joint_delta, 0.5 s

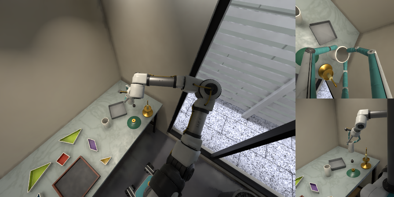R joints -15 123 32 110 -93 62 -61, 621 -352 269, 61 -17 -77, 14 -94 32, 45, tips 0 -35 199, 12 7 195, -31 21 199. Torso joints 261. Base. Camera 129 -62 975, 41 -42 -81, -72 -70 0

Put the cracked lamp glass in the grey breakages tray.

R296619550407460341525485t500515497i500500500m514479495 B500500500
